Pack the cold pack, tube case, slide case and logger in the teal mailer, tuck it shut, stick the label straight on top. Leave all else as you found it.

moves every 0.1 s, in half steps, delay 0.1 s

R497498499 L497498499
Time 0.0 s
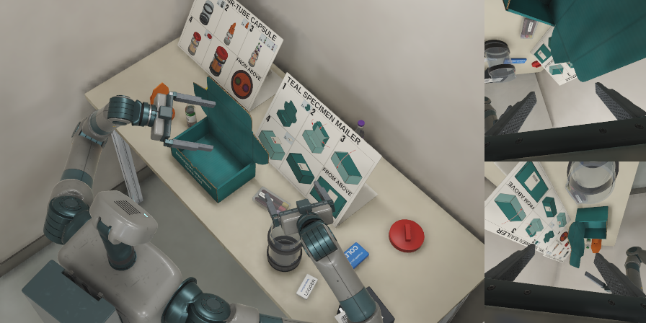C557 R530903492482551584403506475128e578930390 L475900545594535504503479598128e373946569

R497496499 L497496499
R497490499e501494502 L497492499e500496500
R497482499e501486502 L497484499e499488498
R497474499e498478501 L497474499e499478498
R497466499e498470501 L497464499e499470498
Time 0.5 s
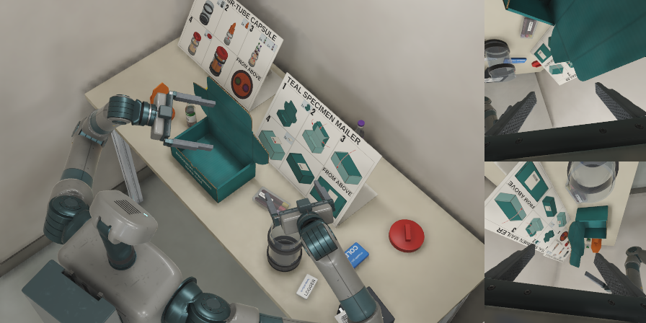C557 R530902492481551584403506475128e578929390 L475899545594535504503479598128e373945569

R497458499e499462503 L497456499e499462498
R497450499e501452502 L497450499e500454500
R497442499e502446506 L497442499e503446503
R497436499e503444510 L497438499e506442504
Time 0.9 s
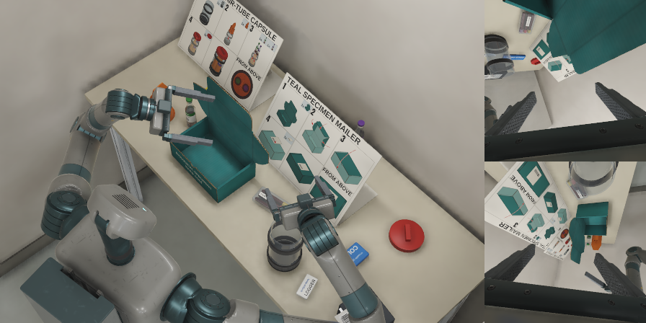C557 R530895492481551584403506475128e578923390 L475892545594535504503479598128e373938569

R497440499e501448508 L499440498e505444503
R497442499e499448504 L499442498e502448499
R499442498e501448502 L497444499e499448498
R499442498e500448500 L497444499e499448498
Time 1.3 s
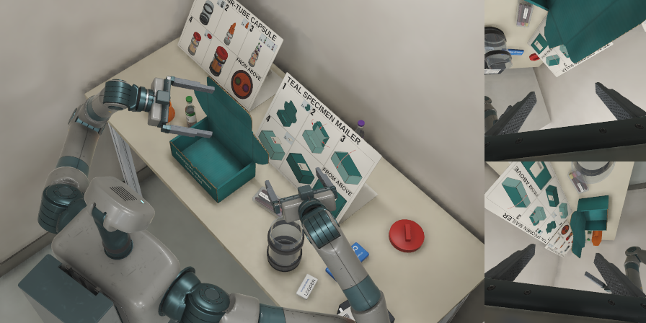C557 R530885492481551584403506475128e578913391 L475882545594535504503479598128e373928569

R497440499e501446502 L497442499e500446500
R497444499e500448500 L497444499e500448500
R497446499e501448502 L497444499e502450499
R497448499e499452503 L497448499e501452497
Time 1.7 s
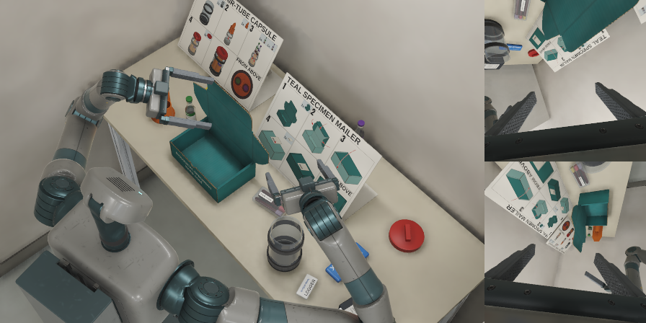C557 R530876492481551584403506475128e578903391 L475872545594535504503479598128e373918569

R497444499e499450503 L497444499e501450497
R497442499e499448503 L497444499e499448498
R497440499e501444502 L497440499e500444500
R497444499e501448502 L497444497e500448500
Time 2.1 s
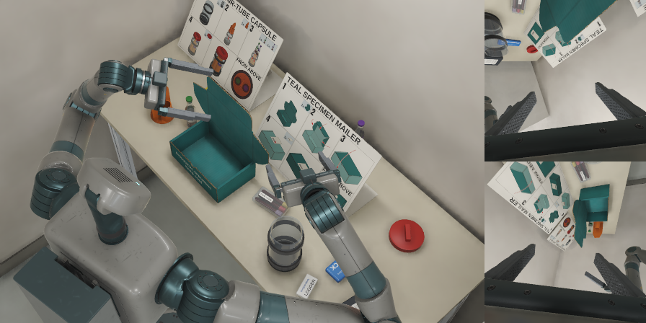C557 R530866492481551584403506475128e578894391 L475863545594535504503479598128e373909569

R497446499e501450502 L497446499e502450499
R497448499e499452503 L497448499e501454497
R497444499e499450503 L497444499e502450499
R497446499e498450501 L497446499e499450498
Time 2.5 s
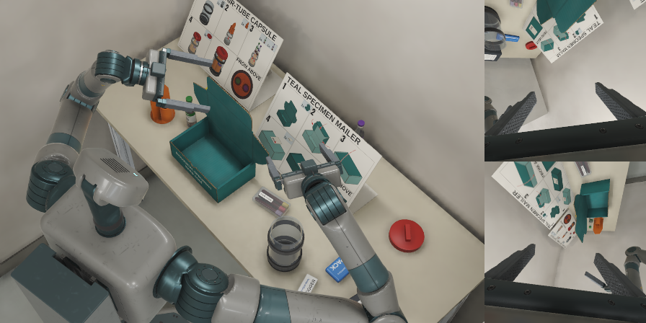C557 R530857492481551584403506475128e578885391 L475854545594535504503479598128e373900569

R497444497e501448502 L497444497e499448498
R497444497e501448502 L497444499e500448500
R497444499e501450504 L497446499e500450500
R497448499e499452503 L497448499e500452500
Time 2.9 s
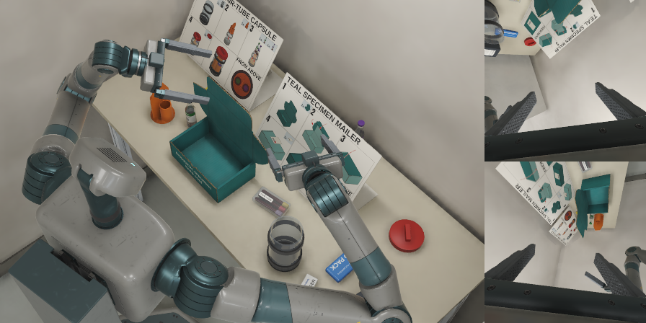C557 R530848492481551584403506475128e578875391 L475845545594535504503479598128e373891569

R497448499e499452503 L497448499e499452498
R497448499e498450501 L497446499e499450498
R497444499e499448503 L497444497e502448499
R497444499e501448502 L497444497e502450499
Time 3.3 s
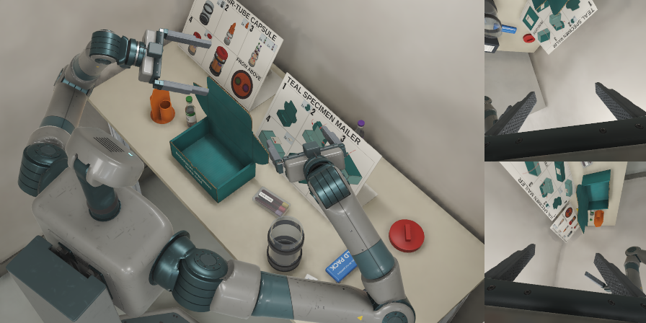C557 R530839492481551584403506475128e578866391 L475836545594535504503479598128e373882569

R497444499e499450504 L497444499e502450499
R497446499e499450503 L497446499e499450498
R497444499e499450503 L497446499e499450498
R497444499e501448502 L497444499e499448498
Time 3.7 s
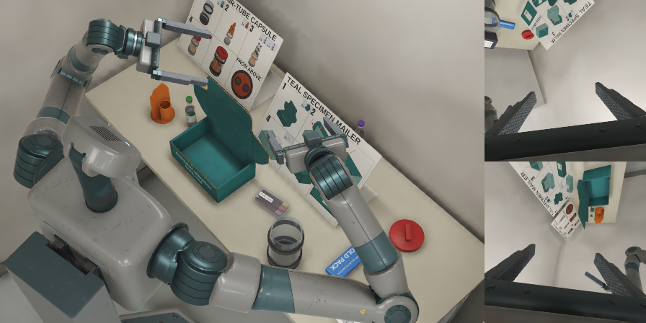C557 R530830492481551584403506475128e578857391 L475826545594535504503479598128e373872569

R497442497e501446502 L497442499e502448499
R497446497e501448502 L497444499e500450500
R497452499e498454501 L497452499e499456498
R497460499e497460497 L497460497e496464495
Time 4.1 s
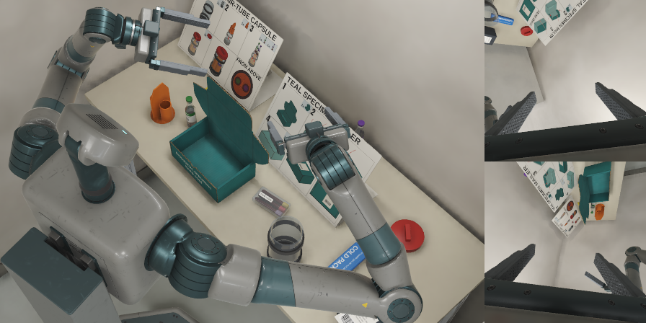C557 R530820492481551584403506475128e578848391 L475817545594535504503479598128e373863569

R497468499e497470497 L497468497e496472493
R497476497e497480499 L497476499e497480497
Re499490503
hold
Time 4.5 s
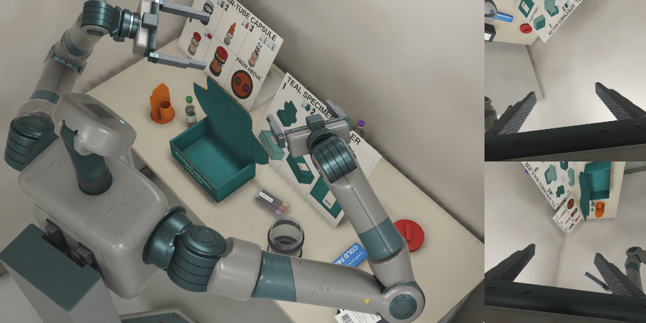C557 R530815492481551584403506475128e578842389 L475811545594535504503479598128e372857569

hold
hold
hold
hold
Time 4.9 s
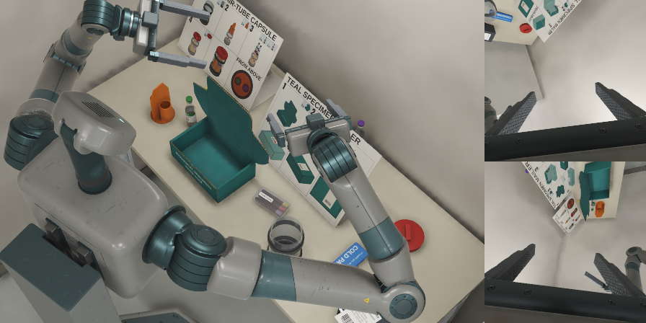C557 R530814492481551584403506475128e578841390 L476811545594535504503479598128e372857569

R493512485500492513500 L523496486502508487500
R489526474498484528500 L553494475502516472500
R485538459498478545500 L576492456503524457500
R483538449497478556500 L583488446504526448500
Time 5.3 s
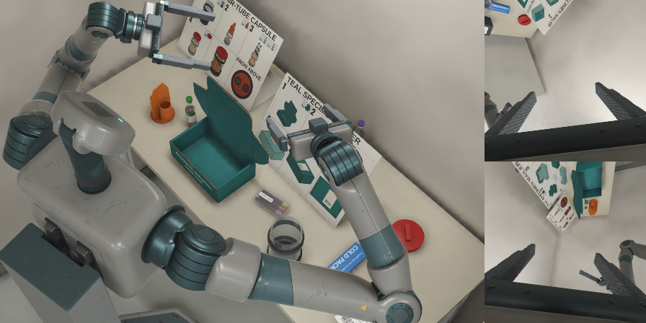C557 R529817489472550582405497469128e577844386 L481811543597526499507478597128e375861567

R482528443498478564500 L571482435506524439500
R480516444494482567500e449594451 L556476432504522436500
R483504447493486570500 L534470430503516432500
R487498454491490570500 L516468432500512429500
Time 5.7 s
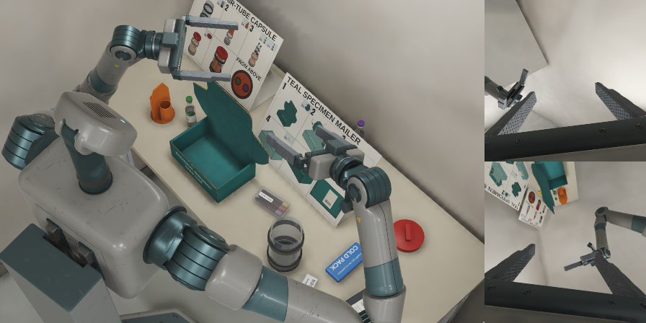C557 R526822480446535576417462459128e569859373 L493808531599493485513472595128e384884552

R498492463491492570500 L497468438496504428500
R507488470491496570460 L480470444492500429500
R519486479491500570500 L464476455487494433500
R527488487489504571500 L454484469484490436500
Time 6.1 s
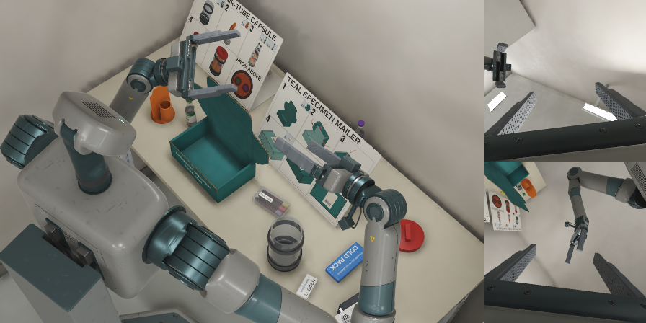C557 R527821474433513573442430459108e560873369 L494803521587454482504470595128e390904529

R537494497489506569500 L448492483480488445500
R544500505487510569500 L451502497480486456500
R553508514487512569500 L454510508479486467500e435502506
R559516519487516569500 L457520516479486473500e435494519
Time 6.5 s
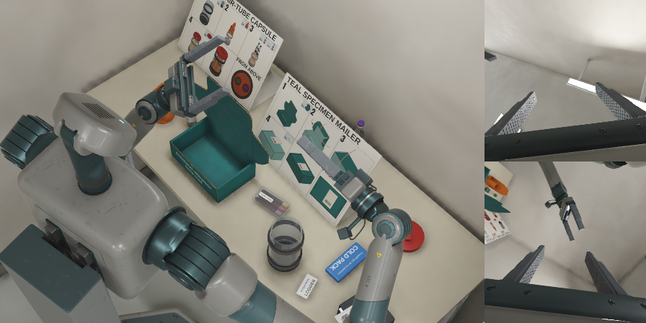C557 R534820473435490576475409466088e551882365 L486802518569428495489482598128e384913513

R566526523486518568500 L448540527471480476500e432504491
R571534525486520568500 L435564540462476479500e432520444
R574546529485522566500 L431588552455472485500e429532405
R577558530485522566500 L432604558454472494500e431534384
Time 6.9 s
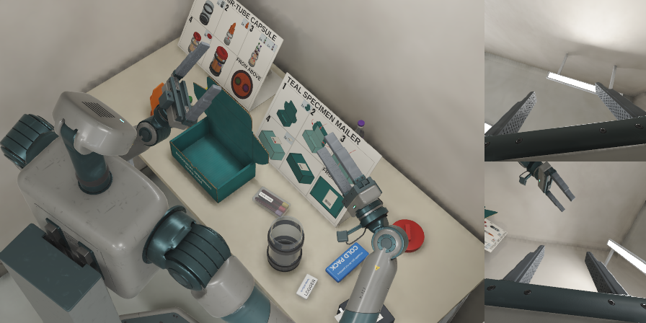C557 R546825477452472583511404475088e542890362 L477811524559421517476503597128e372914511

R576570534485524564500 L439614560457476503500e433526377
R579580536483526564500 L448622561459478511500e433518379
R577592536482528562500 L454628559461482517500
R576602532480530563500 L458632553463484522500
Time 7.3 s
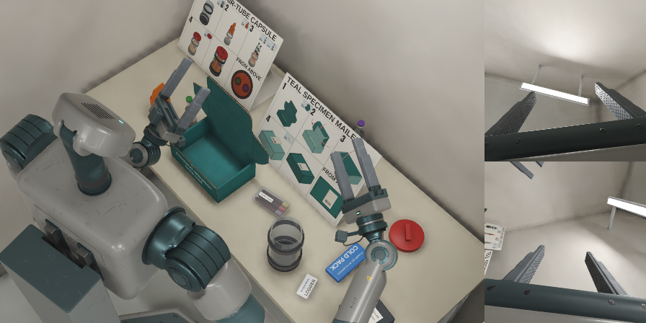C557 R560838483476466591544413479088e534895358 L468830534556430544462525589128e359919492

R572612529480530563500 L460634546466486526500
R569620526478532562500 L463636541467486529500
R562628522477532560500 L466638536469488533500e441486429
R557634519477532560500 L465640534469490535500
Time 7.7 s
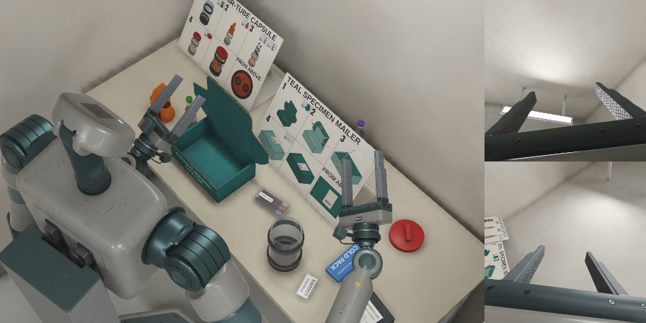C557 R573857488504473596570432478088e529896353 L462854542561450561450535579128e347918475

R551640515477532558500 L466642530472494538500
R546644512474532557500 L466644526473496540500
R538648507472534555500 L467646521474496542500
R532650500470534556500e578426496 L467648515472498545500
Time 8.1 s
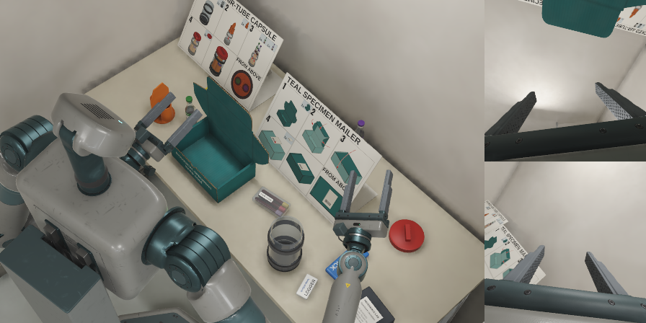C557 R582882491529492595585457471088e532889348 L457878547568475569439535571128e335914470

R525652492469534554500e576434509 L468648510474500548500
R518654486467534553500e568448522 L468646504474502550500
R508654480465534553500e557462532 L466646500475504552500
R500654475462534552500e545476542 L465648495475506552500
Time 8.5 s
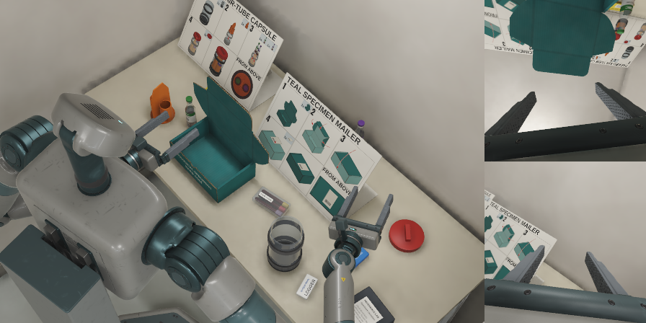C557 R587908490545520587589479458088e544880349 L452904549570506571430526567128e323908481

R491650471460534553500e536490547 L463648489475508554500
R483644468460534551500e529500551 L462646481474512557500
R474636464458532551500 L465636476474512557500
R469626462457532550500 L466624473475514554500
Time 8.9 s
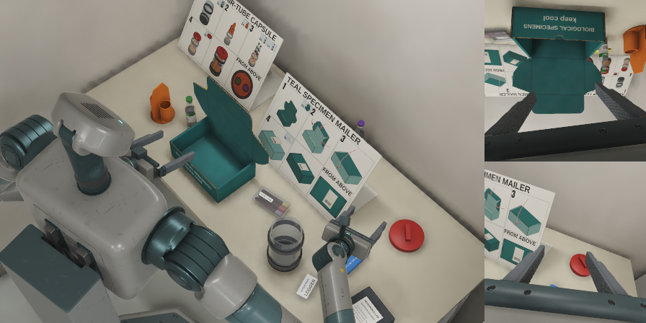C557 R586934486551552569582495443088e550878356 L446929547567537564427513568128e317901494

R462612462458528545500 L472604473480512549500
R460596460459526543500 L477580476483512539500
R461576464464522537500 L484548482487508525500
R465556471469518529500 L491522490
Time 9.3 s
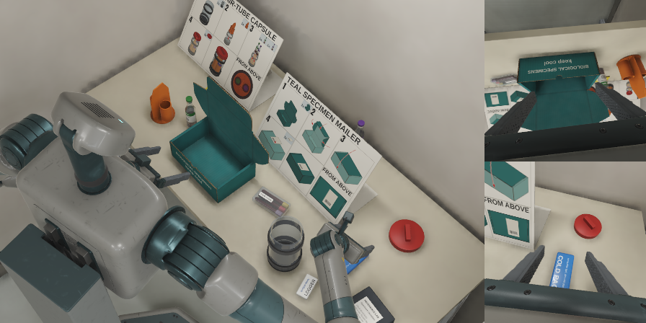C557 R580953479543578545572501430088e552881365 L442947543557561555430501572128e318897506

R477532482479512519500
R487514492
hold
hold
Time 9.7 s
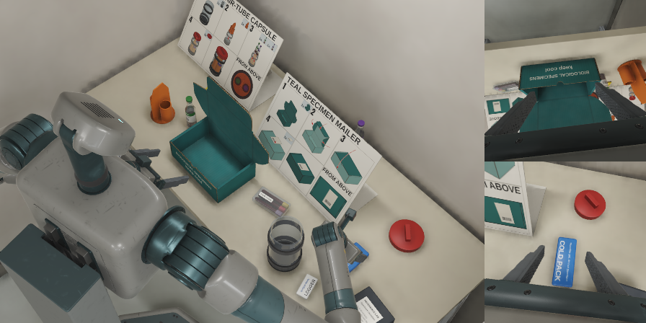C557 R577959476536587533567500425088e552883371 L441948542556564553431500573128e319897508

hold
hold
hold
R497496499
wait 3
R501528496
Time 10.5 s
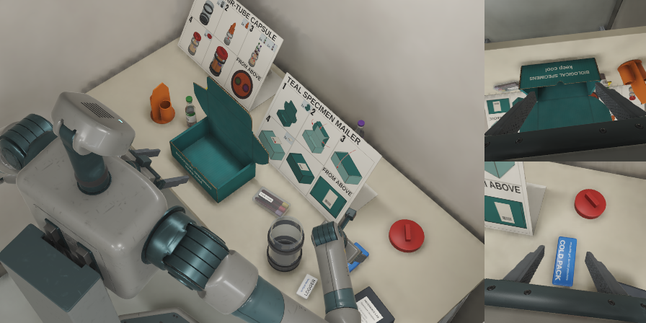C557 R576959476536587532567500425088e552883371 L441948542556564553431501573128e319897508

R504556492
R503576491
R504574492499498498500e482524510
R503564495
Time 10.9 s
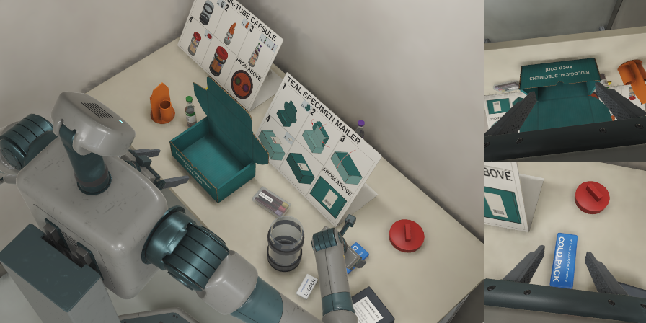C557 R577968475536588532567500425088e550886372 L441948542556564553431501573128e319897508

R499552498
R497536499
R497524499
R497512499
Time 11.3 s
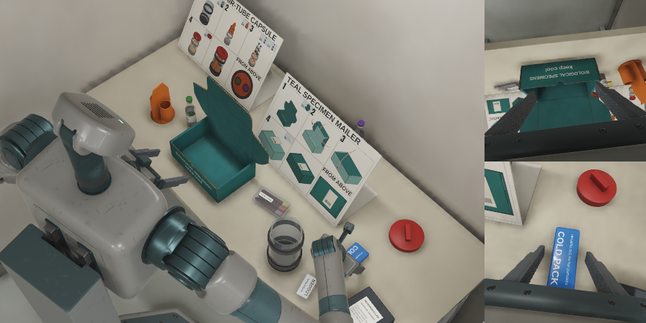C557 R577977475536587532567500426088e548890373 L441948542556564553431501573128e319897508

hold
hold
R499498498500500500460
R499498498500500500460
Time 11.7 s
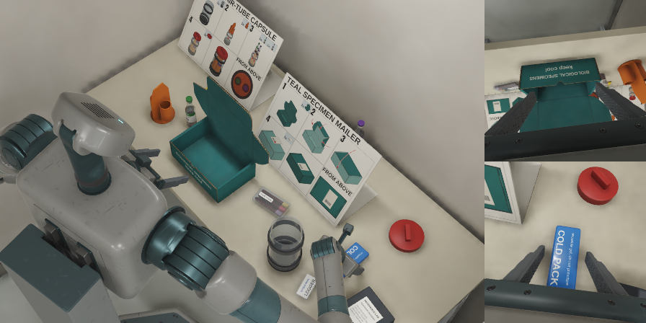C557 R577979475536587532567500426086e547890374 L441948542556564553431501573128e319897508

R499498498500500500460
R499498498502500499490
R499498498502500499490
R499498498500500500490
hold
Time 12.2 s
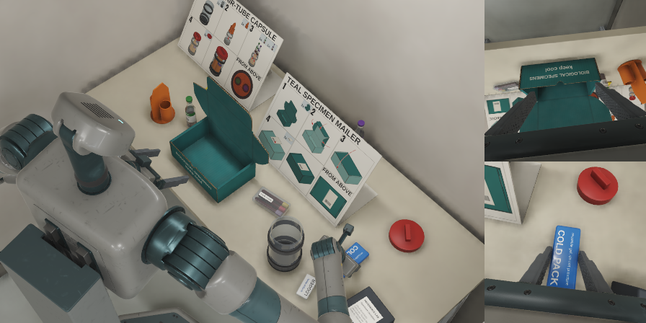C557 R577979475536587533567500426057e547890373 L441948542556564553431501573128e319897508

R498498501
hold
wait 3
R497474499502502499500 L485508480
R500452500502498499500 L469522457
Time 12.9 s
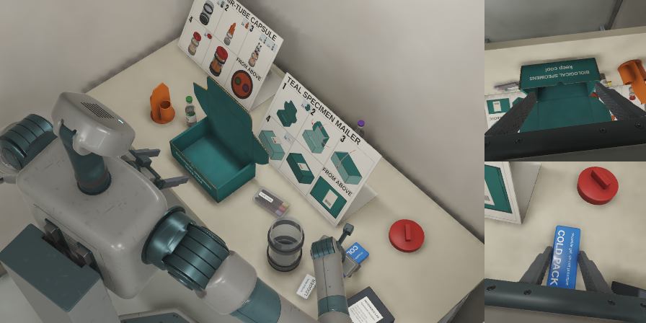C557 R577979475536587532567500426057e547890374 L441948542556564553431501573128e319897508

R511440503502480499500 L452536436501500502500
R523446507500460500500 L441542422
R537460509500444500500 L435548416
R545468511501440502500 L436550412
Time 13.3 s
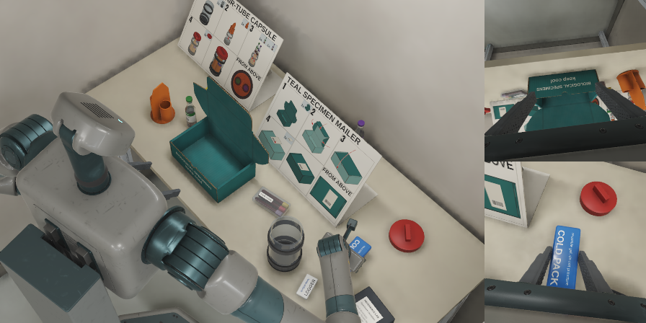C557 R580970476532587537577500436057e551885371 L433955532555564553431500573128e313896501

R549474507501444502500 L438550417
R546474506500448500500 L442546424
R539476502500454500500 L449538434e470486432
R534478502500456500500 L459530446e477488442
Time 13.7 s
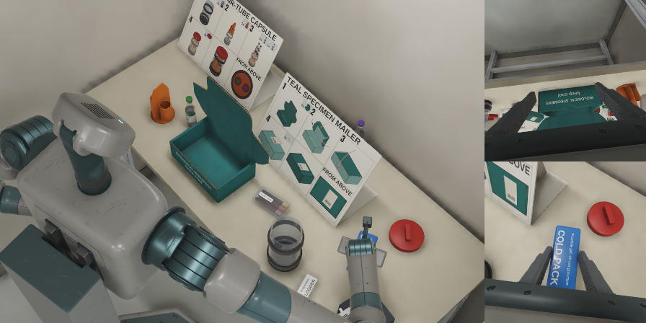C557 R587966477517588545594500465057e561872371 L423963518555564553431500573128e306893489

R530480501502460499500 L474520464e486494463
R527480500501462497500 L486510483e495498485
R525482500501462497500 Le499500496
R523484499499462498500
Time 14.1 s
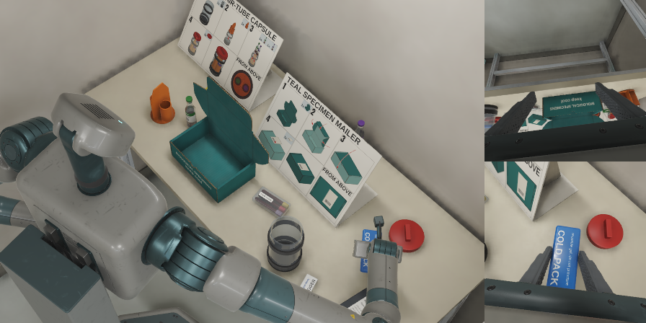C557 R593963477506587549599500488057e566865373 L419966512555564553431500573128e302892481

R522484497500462500500
R522484497500462500500 L497498499
R522484497500462500500
R523482499499462498500
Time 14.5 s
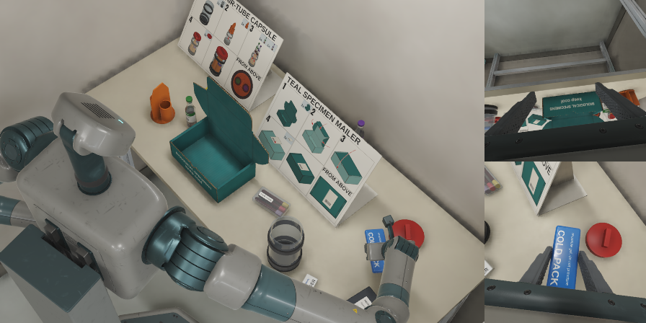C557 R597961477494587548599500511057e567863376 L419966512555565553431500573128e302892481

R519484500499466498500
R516486499501470497500
R510490499502480499500
hold
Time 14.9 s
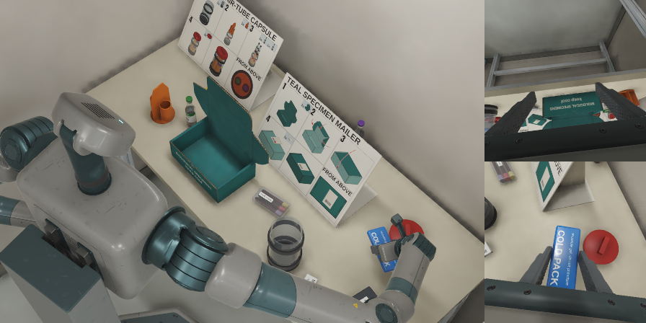C557 R601959477485587547595500530057e568864381 L419966512555565553431500573128e302891481

hold
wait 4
L496500501
hold
hold
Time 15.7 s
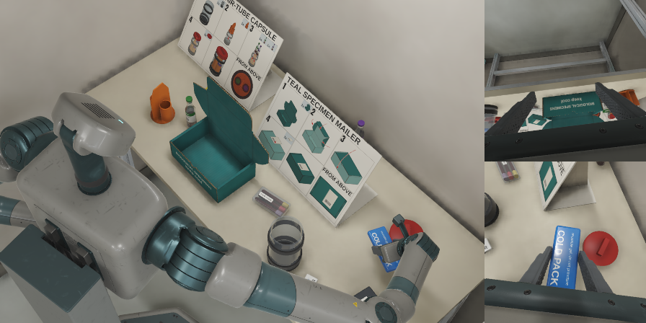C557 R601959477484587546594500533057e568864382 L419966512555565553431500573128e302891481

hold
B500501500
B504506496
B510516489
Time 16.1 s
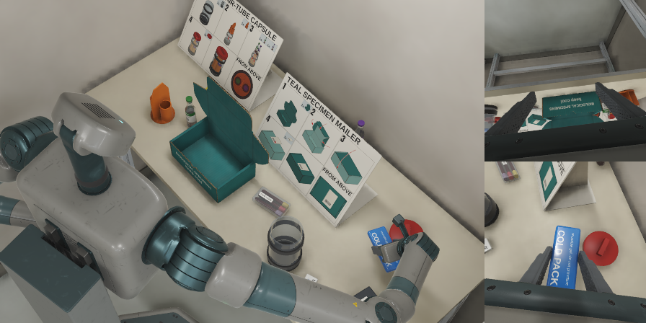C557 R601959477484587547594500533057e568864382 L418966513555565553431500573128e302891481

B517528481
B523538474
B529545469
B532550466
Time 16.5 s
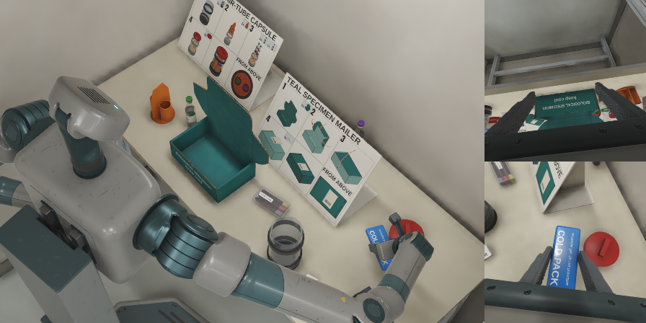C557 R599959479487587547596500527057e561864386 L419966526559564549436500577128e301891499

B533552465
B533551465
B531547467
B526541471
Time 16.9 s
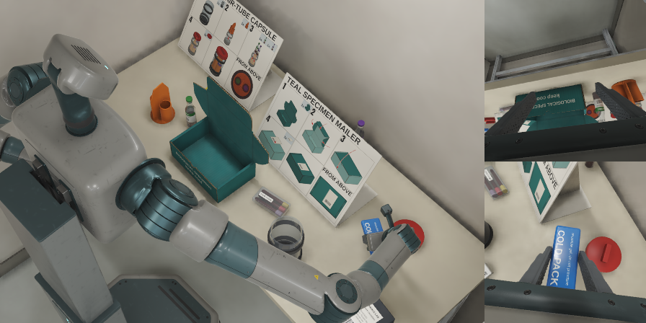C557 R595959485492587548599500516057e548865396 L421966551563565543444500583128e301891535

B520533477
L498498494502500499500 B514523484
B507512492
hold
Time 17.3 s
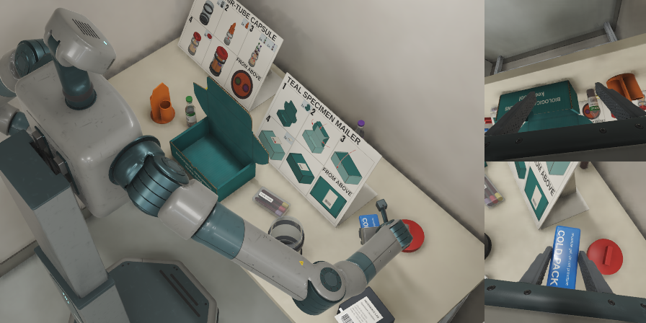C557 R593959488495587548599500510057e540864402 L423967565566564538450500586128e303891559

hold
hold
hold
hold
